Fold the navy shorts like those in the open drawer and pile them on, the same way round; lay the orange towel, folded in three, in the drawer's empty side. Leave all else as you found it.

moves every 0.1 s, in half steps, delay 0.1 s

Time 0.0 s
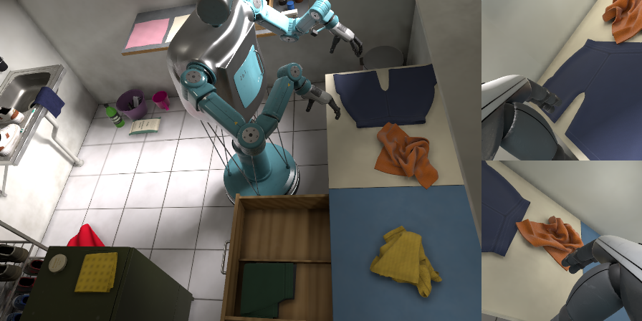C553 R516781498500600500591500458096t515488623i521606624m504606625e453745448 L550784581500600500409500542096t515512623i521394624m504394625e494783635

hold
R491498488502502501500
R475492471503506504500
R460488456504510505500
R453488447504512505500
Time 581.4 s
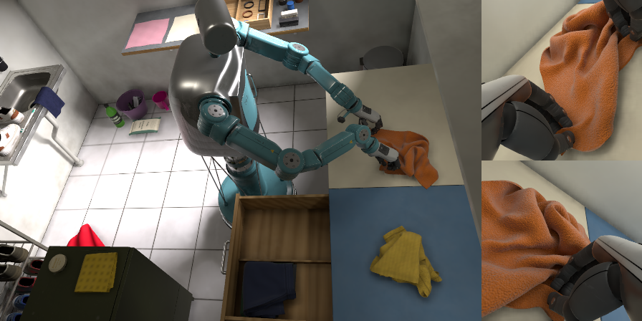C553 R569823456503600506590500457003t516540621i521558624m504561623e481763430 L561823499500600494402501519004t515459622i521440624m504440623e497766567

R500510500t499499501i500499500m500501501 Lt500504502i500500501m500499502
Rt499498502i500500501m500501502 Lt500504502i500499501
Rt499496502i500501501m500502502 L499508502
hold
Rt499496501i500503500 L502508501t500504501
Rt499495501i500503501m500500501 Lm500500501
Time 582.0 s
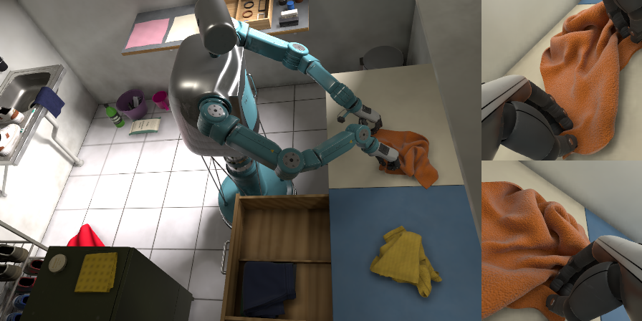C553 R569823456503600506590500457006t516538623i521558624m504560624e481763430 L561823499500600494402501519007t515462623i521440625m504440624e497766567

Ri500504501m500503501 Lt500504501
Rt500501500i500500501m500501501 Lt500504501m500499501
Rt501507498i500496499m500500501 Lt500504501i501499501
Rt501512497i500493498m500498500 L499506502t500504501m500498501
R498510499t501510497 Lt500504501
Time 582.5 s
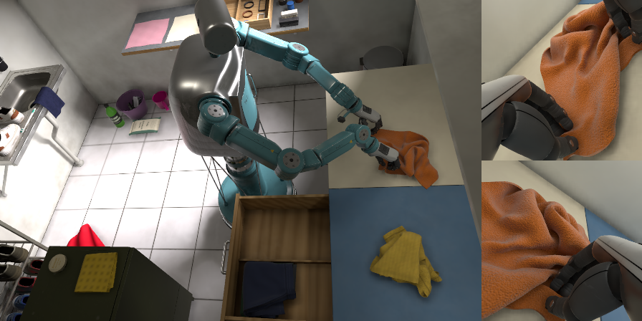C553 R569823456503600506590499457007t516537623i521558625m504560624e481763430 L562822499500600494402501519009t515464624i521440625m504441624e497766567

Rt501514495i500491497m500497499 L500508500t500501500i500501500
Rt502517493i499489495m500495498 Lt501492498i499506498m500502500
Ri499490496 Lt502485495i499510496m500504498
Rt501515494m500496499 Lt502483494i499511496m500505498
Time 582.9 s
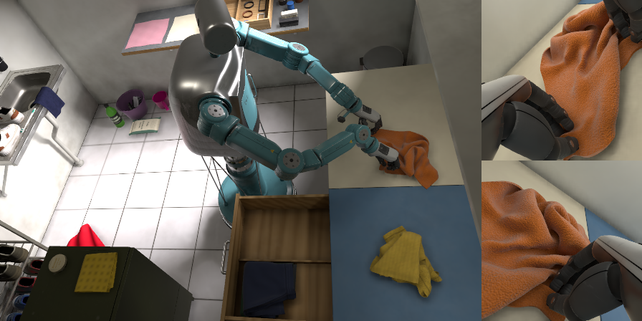C553 R569823456503600506590500457002t516540622i521557624m504558623e481763430 L562823499500600494402501519003t515461623i521443624m504442624e497766567

Rt502521491i499486495m500495499 Lt502480492i499513495m500505498
R499510497t503525488i499483493m501494498 Lt503475488i499517492m500507497
Ri499482492m501493497 Lt504475488
Rt504526487i500482492 Lt504475487i500518492m501507497
L501508503
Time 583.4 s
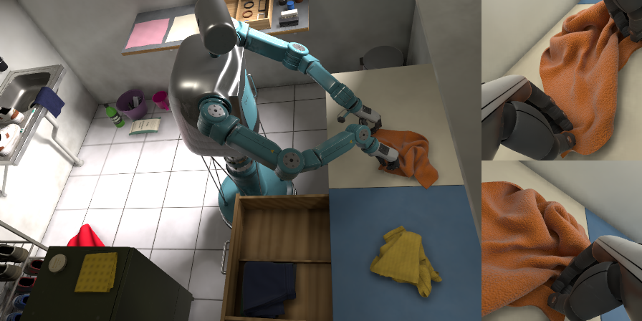C553 R569823456503600506590500457001t514541622i517556624m505557623e481763430 L561823499500600494402501519000t514459622i519443624m504444623e497766567

Lt504475488i500519492
Rm500493497 Lm500507497
R500510500 Lt503474487
hold
Rt503526487 Lm500507497
hold
Lt503473487i498519491
hold
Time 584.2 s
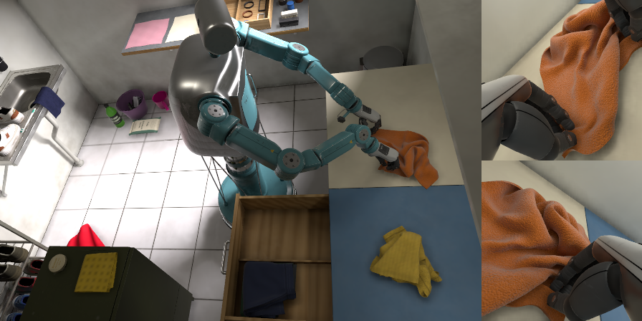C553 R569823456503600506590500457001t516541623i520556624m505557623e481763430 L562823499500600494402501519000t516459623i522444625m504446623e497766567

hold
Li495518492m501507497
hold
R500506500 L500504500i495518492
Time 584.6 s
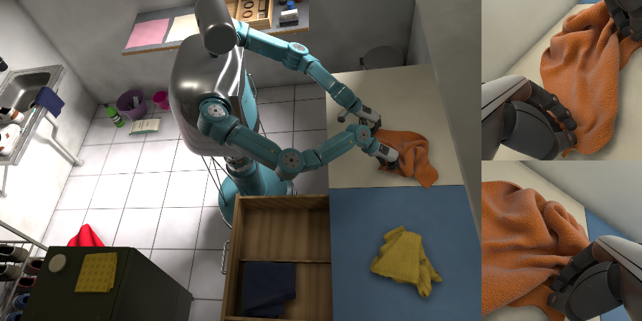C553 R569823456503600506590500457001t516541623i520556624m505557623e481763430 L561823499500600494402501519000t516459623i523445624m504446623e497766567

R499500497 L502500501i497519491
R499492497501500503500 L503492504501500503500e507486504
R499484497 L503484504t504473487e512478507
R499476497t503526487i500481492 L504474502e514476508
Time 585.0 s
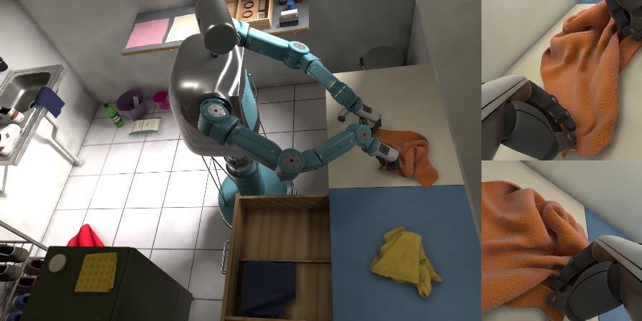C553 R569822456502600506590501457000t516541623i520556624m505557623e481763430 L562821499499600494402500519000t516459623i523445625m504446623e498765568

R499470497m500493497 L504470502501502503500e511476508
R501466498 L503466504
R500462500t503525488i492485493m500493498 L503464506500500500500m500508497
R500460500498498499500t503524488i491487494 L503460506500498496500
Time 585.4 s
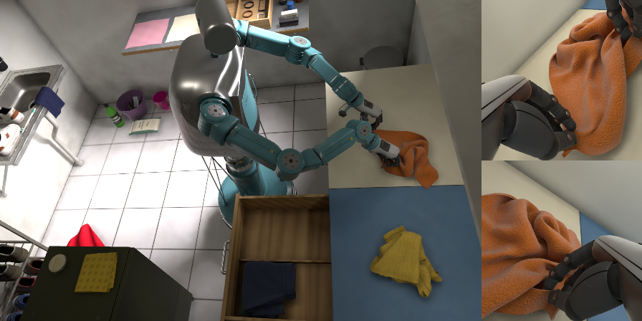C553 R569815455502600506590501457000t516544622i528552624m504555623e481760428 L562815500497600494402499519000t516458623i524445625m504446624e500760569

R499456502496496495500i493485493 L505454507501498494500i496520491
R498452504493494492500t505524488i497482492m501492497 L506452510500498491500t503472486
R497448505492492489500 L509448516500498487500m501508496
R499444506491490488500 L512444520501498485500t504472486m501508496
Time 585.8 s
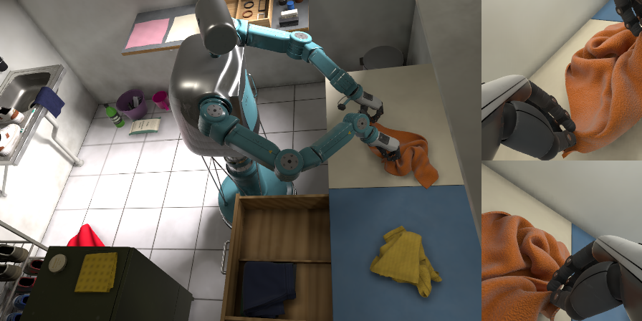C553 R569804456507600502592494461000t512545622i520554625m504555624e481756424 L564803502505600495402506518000t515458623i522445625m504446624e503756575

R498442508490488485500i500481491 L513442523502498483500i497521490e511476531
R497440510491488484500 L512442525501496482500e511476531
R497440510491488484500 L512440525500496479500e508478532
R500442509491488484500t506525487m501491496 L513440526502496480500
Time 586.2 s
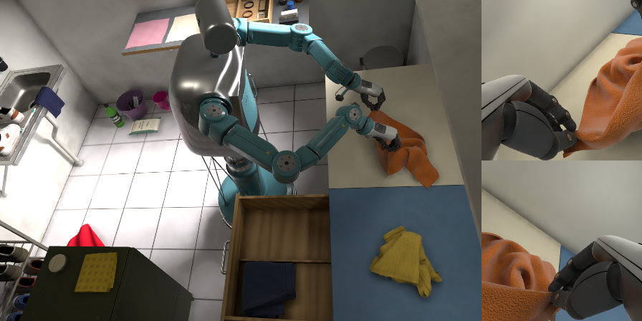C553 R569791457519598496593480470000t513545622i522554625m504555624e479753421 L567790508519598495403520515000t516459623i523445625m504446624e505752581

R500444509491488484500t506525487e493478483 L514444524501496482500
R500444509493488483500 L513446523499496481500
R500446509495488484500 L513446523499496481500
R501446510497488485500 L511446522500496484500
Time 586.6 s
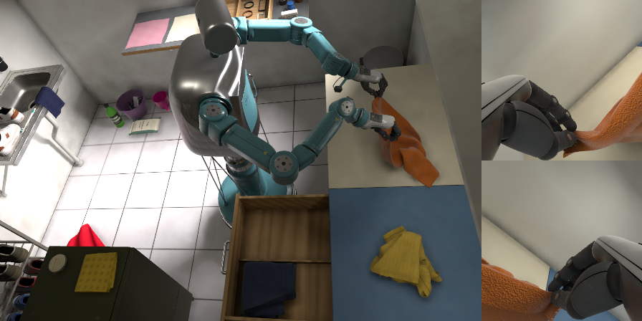C553 R569780459530595492593469478000t512545622i522554625m504555624e478750418 L570780512531595496406531513000t516458623i524445625m504446624e505749585

R501448510497490485500 L514448521499498486500
R502448513497492485500 L514448521499498486500
R504450514499492486500 L513450523499498486500e502478522
R504452514500492487500 L513452523499496486500
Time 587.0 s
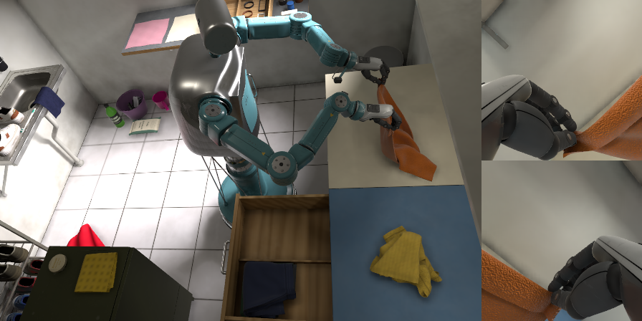C553 R570767462542590493589457486000t512545622i522554625m504555624e477747416 L574767517543590495410543511000t516458623i524445625m504446624e506745591

R503458511499492488500 L512458520498496487500
R503464511499492488500 L511464517499498490500
R504468509499494490500 L512466516500498491500
R502476505499496493500e501488498 L508476511499498493500
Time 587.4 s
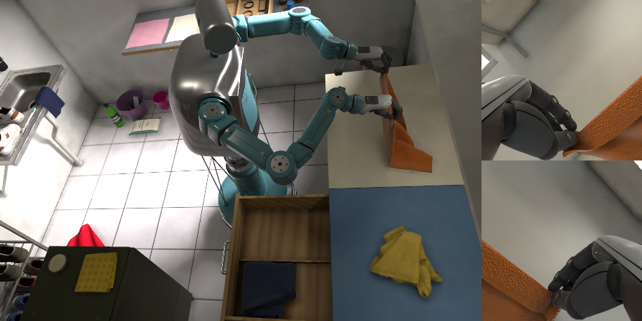C553 R571759464550586495586450491000t512545622i522554625m504555624e477745415 L576758521550586495414550508000t516458623i524445625m504446624e506742594

Lm500509496
hold
Lt504472486
R501500498
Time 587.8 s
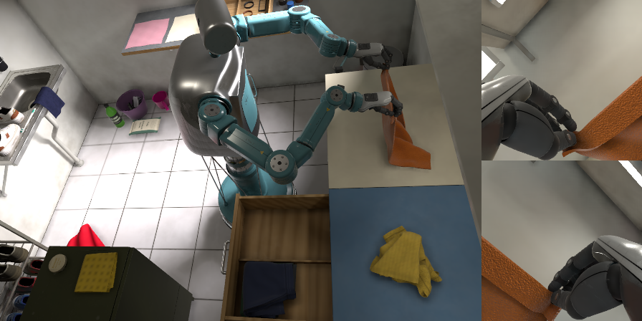C553 R571757465551586496585449492000t512545622i522554625m504555624e477744415 L577757521551586495415552508000t515458623i524445625m503446624e506742594

hold
Lm502509495
hold
hold
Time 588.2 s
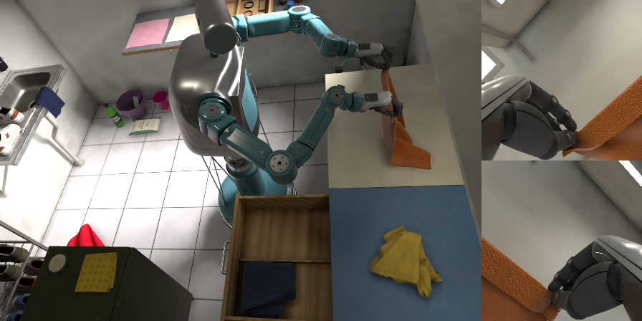C553 R571757465551586496585449492000t512545622i522554625m504555624e477744415 L577757521551586495415552508000t515458623i524445625m504446624e506742594

hold
hold
R502490505497500496500 L501490503501500498500
R503482511 L502482505500500496500
R505478516498500495500 L505478507498500495500
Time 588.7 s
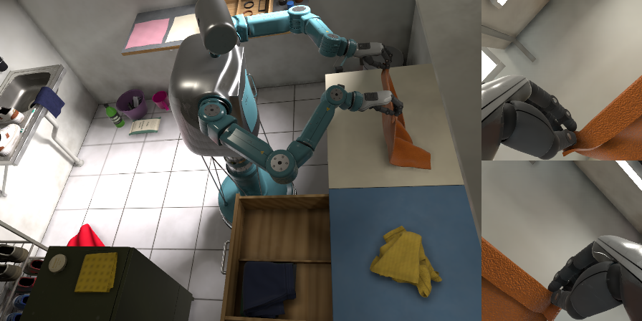C553 R572755466553585495585447492000t512545622i522554625m504555624e478743416 L577755522553585495415553508000t516458623i524445625m505446625e506741595

R506476515498500495500 L505478507500500496500
R507476513498500495500 L507476508501500494500
R507474513501500494500 L506474510499500493500
R508474514501500494500 L507472513498502495500
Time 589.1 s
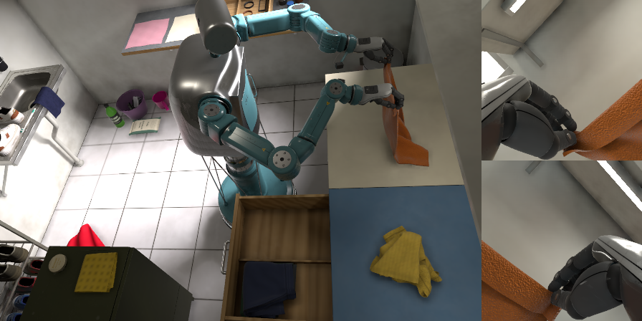C553 R573750468556583494582444492000t512545622i522554625m504555624e480742418 L578750524556583495418556508000t516458623i524445625m505446625e506739596

R508472514499500493500 L507470513498502495500e501484512
R508470514498500492500 L509470512499500493500e501482512
R508468514499500493500 L511470513500500491500
R510468515499500493500 L510468515500500491500m500510495
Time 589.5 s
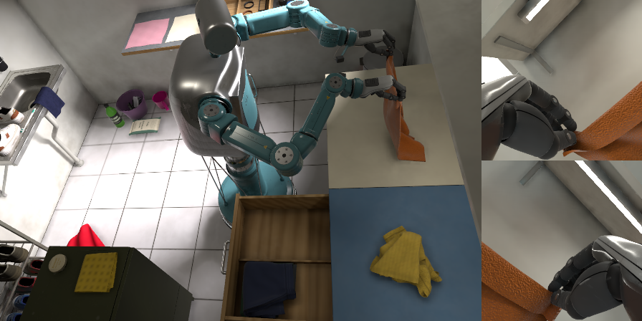C553 R575744471560580494579440493000t512545622i522554625m504555624e483741421 L581744527560580495421561508000t516458623i524445625m505445625e506736599

R510466515499500490500e509484512 L510466515499500493500
R512466516499500490500 L510464515498500492500
R512464516499500490500 L512464516499500490500
R514462517499498490500 L514464517499500490500
